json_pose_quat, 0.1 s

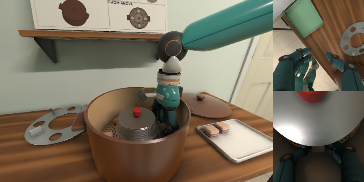R 448 -173 39, 0 0 -100, 100 0 0, 32, tips 0 -26 145, 12 23 146, -12 23 147. L 391 322 206, 1 -1 -100, 80 -60 1, 39, tips 0 29 146, 12 -28 146, -12 -28 146. Base. Head -14 22. Camera 198 -23 275, 90 -23 -37, -24 -97 0
{"right": {"position": [0.448, -0.173, 0.039], "rotation": [0.001, 0.706, 0.708, 0.000], "gripper": 0.032, "thumb": [0.000, -0.026, 0.145], "index": [0.012, 0.023, 0.146], "middle": [-0.012, 0.023, 0.147]}, "left": {"position": [0.391, 0.322, 0.206], "rotation": [0.006, 0.894, 0.448, 0.004], "gripper": 0.039, "thumb": [0.000, 0.029, 0.146], "index": [0.012, -0.028, 0.146], "middle": [-0.012, -0.028, 0.146]}, "base": [0.000, 0.000, 0.000], "head": [-0.246, 0.383]}

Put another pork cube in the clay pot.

{"right": {"gripper": 0.035, "thumb": [0.000, -0.028, 0.145], "index": [0.012, 0.025, 0.146], "middle": [-0.012, 0.026, 0.147]}, "left": {"gripper": 0.040}, "head": [-0.244, 0.383]}
